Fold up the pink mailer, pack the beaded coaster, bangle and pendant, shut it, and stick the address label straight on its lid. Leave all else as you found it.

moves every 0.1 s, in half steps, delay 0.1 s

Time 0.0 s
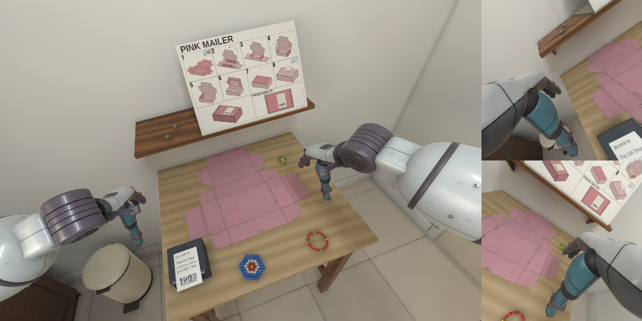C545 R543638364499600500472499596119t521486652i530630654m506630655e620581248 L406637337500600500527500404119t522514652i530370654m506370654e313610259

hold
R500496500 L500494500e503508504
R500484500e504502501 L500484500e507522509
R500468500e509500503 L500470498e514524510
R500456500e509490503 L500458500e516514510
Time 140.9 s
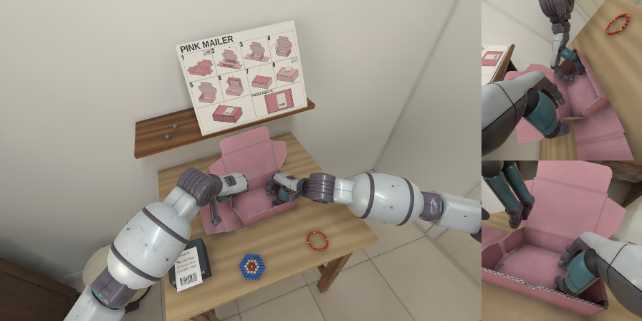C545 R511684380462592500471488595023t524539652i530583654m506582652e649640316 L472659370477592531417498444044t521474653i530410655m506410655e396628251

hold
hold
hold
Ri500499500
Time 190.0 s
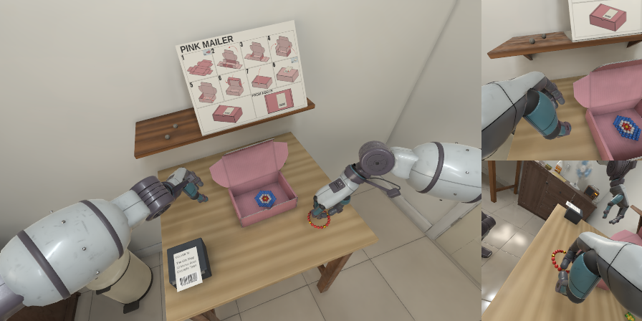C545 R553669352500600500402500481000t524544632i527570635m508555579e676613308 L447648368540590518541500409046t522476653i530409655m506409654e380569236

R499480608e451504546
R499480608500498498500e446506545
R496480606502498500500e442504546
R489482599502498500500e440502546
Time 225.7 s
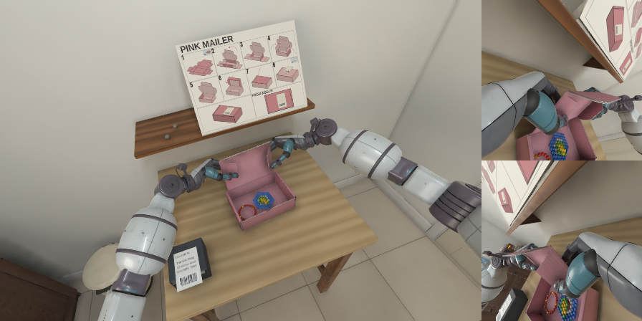C545 R509655404432532434438521575034t520531652i530584654m506587654e632637327 L476656392595531500507479403005t522457651i530430652m506432651e408646253

R490500500t501503500i500499500 Lt502481494i499516495m501506499
R492500501t501504500m500499500 Lt502480493m501506498
R492502503t501505500i500498500m500498500 Lt502478493i500517494m500507498
R494502503t501506499i500497500m500498500
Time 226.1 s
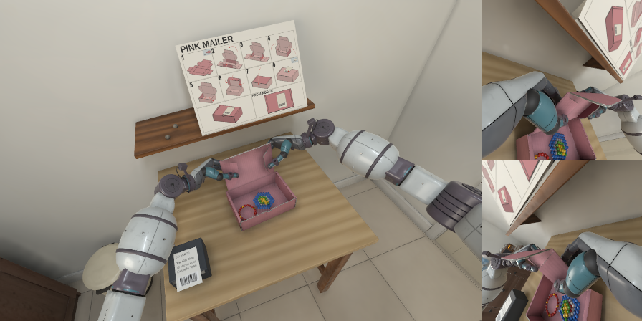C545 R507655404432532435438521575032t521532653i530583654m506586654e630637328 L476656392595531500507479403005t522458651i529432653m507434652e408646253

R496502503t501507499i500496500m500497500 Lt502477492m500508497
R496500503t501508498i500496499m500497499e497492507
R496500503t501508498i500496499m500497499
R496500503500498500500t501508498i500496499m500497499
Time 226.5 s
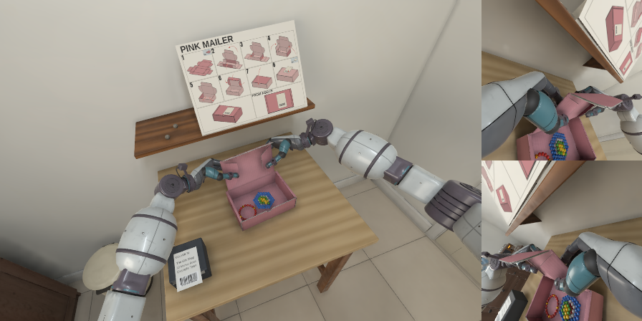C545 R506655404432532434438521575023t521538652i530579653m506583653e629637329 L476656392595531500507479403005t522458652i531432653m506435653e408646253

Ri500497500
R498500502t501507499i500497500m500498500
Rt501507499i500497500m500497500
Rt501508498i500496499m500497500
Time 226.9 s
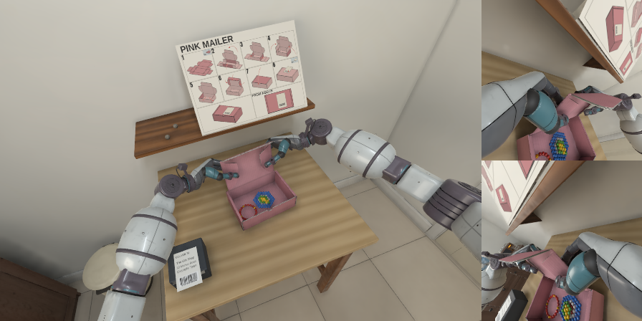C545 R506656404432532434437521575014t521543651i530575653m506580653e628636329 L476656392595531500507479403005t522458652i531432653m506435653e408646253

Rt501508498i500495499m500496500
Rt501508498i500495499m500497500 Lt501478493i498515494m501508496
R503496495500510498500t501503500i500498500m500499500 L499500492498492500500t500489497i499507497m500504498
R510494488501522496500t500501500i500499500m500501500 L497498480498476502500t500499500i501500500m499500500e461486456
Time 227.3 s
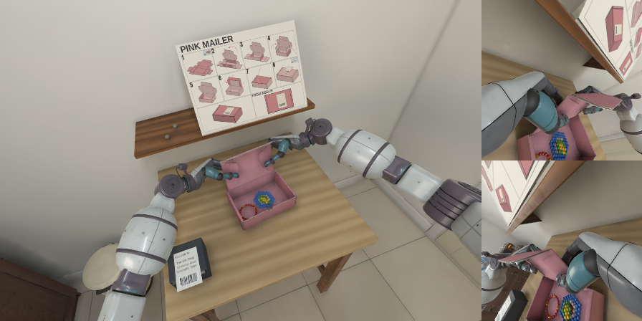C545 R506656404432532434438522575008t521546651i530573653m506576653e628636329 L476656392595531500508478403005t522459652i531432653m506435653e408646253

R512492486502520498500t500499500i500500499m500502500 L498494474498474502500t500500499i501499500m500499500
R507494491500508500500t500501500i500498500m500500499 L499492478500482502500t500499500i500501500m500501500
R500500502500498500500i500498499m500500499 L497498492500492500500t500499500i499500500m500501500
R497504509500494500500t500502499i500498499m500501500 Lt501500500m500500499
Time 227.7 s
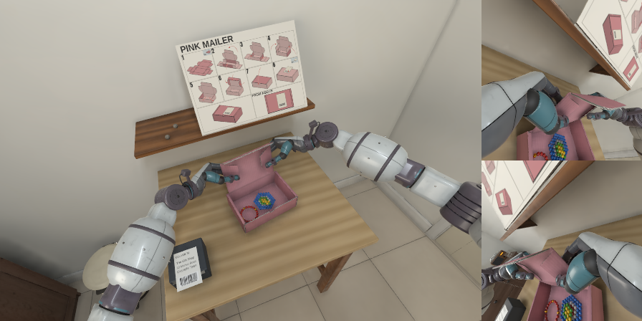C545 R507654402426534442446522581011t521544651i530575654m506577652e636636326 L476655388593533515523478405008t522460653i532431654m506433653e402644245

R499504508500494500500t500498499i500502499m500504501 L497500505500504498500t500503499i500495499m500496499
R501500504500494502500 L498498502t500504500i500492500m500492500
R502498502 L498498502502506500500m500492500
R504500501498496500500 L498500502502506500500t500502500i500494500m501491500
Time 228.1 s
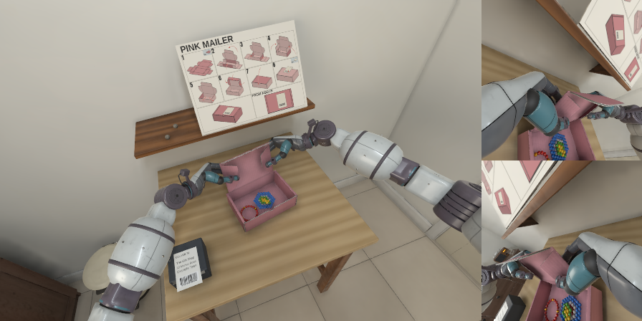C545 R507655404428533439443522579017t521541651i530578653m506580653e634636327 L475655389594532513521478405018t522465653i531425654m506427653e402644245

R507500503t501498499i500502499m500503500 L496502501t500505500i499495501m500492501
R511500504t501495500i500504500m500504500 L493500497t500505500i499495500m500495501
R515500504t501493501i500505501m500505501 L489500494t500507500i499495501m500496501
R516498501t501492502i500505501 L489498492
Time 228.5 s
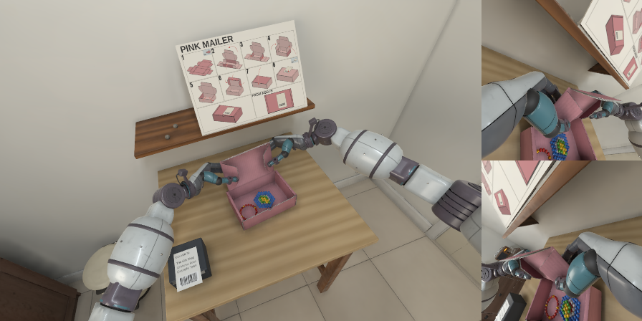C545 R509655405429533437442522578025t521537651i530582653m506583653e633636327 L474655389594532511519478404032t522470653i530418654m506419654e402645245

R521498505t500488502i499508501m500505501 L487498492t500507500i500496500m500495500
R528500510t500489502i499507501 L486500490t500504500
R537500516t500489501m500505501 L480500489t500506500i500495500m500494500
R546500519500498502500t500499500i501500500m500502500 L474500488t500501500i500497500m500497500
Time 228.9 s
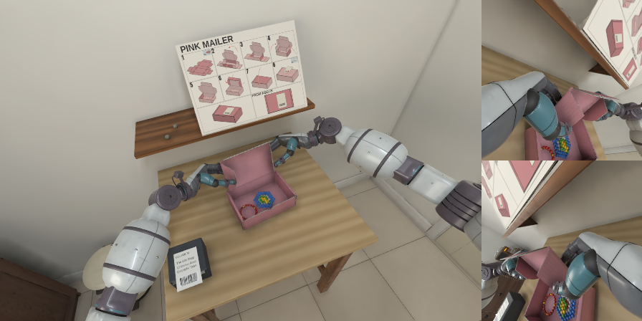C545 R514655406429533438442522578045t521524653i529591655m506588654e635636327 L471655387594532511519478404043t521477653i530414654m506414654e401644243

R554498522500494502500t500500499i501502500m500505500e507488503 L465500483500502500500t500502500i500495500m500494500
R561500525500492500500t500498500i501505500m500507500 L456500479500504500500t500499500i500497500m500497500
R546498521500492500500t500493500i500509500m500510500 L448500478500506498500t500503500i500495500m500495500
R522502509 L444500476500508498500t500506500i500493500m500493500e487494482
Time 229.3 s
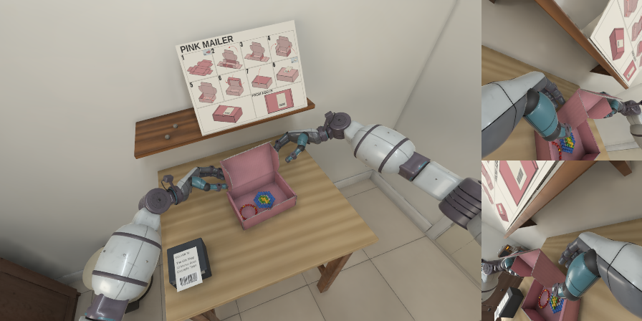C545 R526654411431532435439522576052t521522653i530594655m506595655e636634327 L463655383594532510517478404050t521479653i530409655m506408654e399644239

Rt500495500 L456500481500508500500t500508500i500492500m500492500
Ri500502500m500501500 L478498489t500505500
Lt500501500
hold
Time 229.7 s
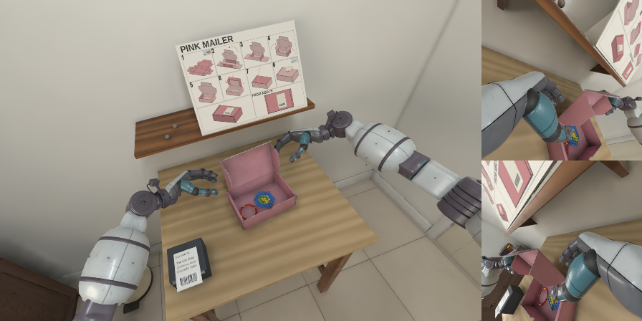C545 R527654411432532434437522575064t521516653i530600655m506601655e635633328 L455655379595532506513478403065t521486653i530401655m506400654e397643236

hold
hold
R498498500
L500498498
R500498498
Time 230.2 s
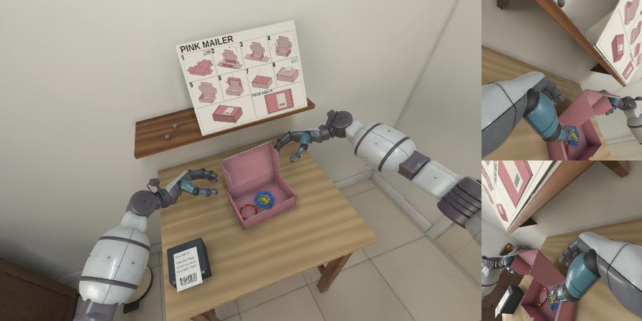C545 R527654411432532434437522575064t521516653i530600655m506601655e635633328 L456655379595532506513478403065t521485653i530400655m506400654e397643237

hold
hold
L501502496500498502500t500498500
R498496498500504498500t500498500i500502500m500502500 L514508472499486516500t500496500i500503500m500503500
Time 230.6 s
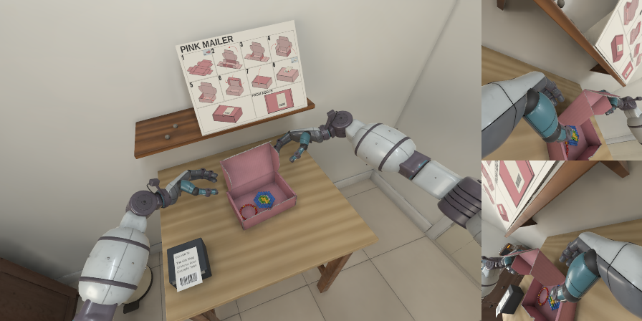C545 R527654411432532434437522575064t521516653i530600655m506601655e636633328 L456654379595532506513478403065t521485653i530400655m506400654e397643236

R497492496499506496500t500499500m500501500 L529516443499474531500t500493500m500501500
R499488492499506496500t500496500i500504500m500504500 L535512430501472534500t500499500i500501500e440434428
R499490492502506498500t500497500m500503500 L534512434503476530500t500497500i500503500m500503500e455444444
R499496496500506498500t500498500i500501500m500502500 L532514444500478528500t500496500i500505500m500504500
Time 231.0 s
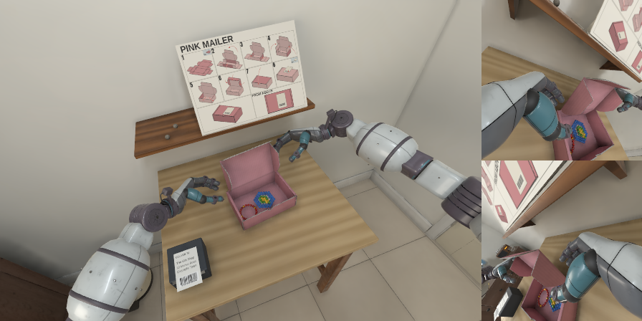C545 R526653410431533436440523577068t521514653i530602655m506602655e638632327 L460658370586548519531482407058t521480653i530403655m506401654e388635225

R498498498499508496500t500497500i500503500m500503500 L535522450500478528500t500496500m500505500
R495494497499508496500t500499500i500501500m500501500 L540522459500480526500t500496500i500504500m500504500
R497492494499508496500t500496500i500504500m500504500 L544524483501486516500t500499500m500501500
R495490493499506496500t500499500i500501500m500501500 L546530509t501491499i500507499m500502500
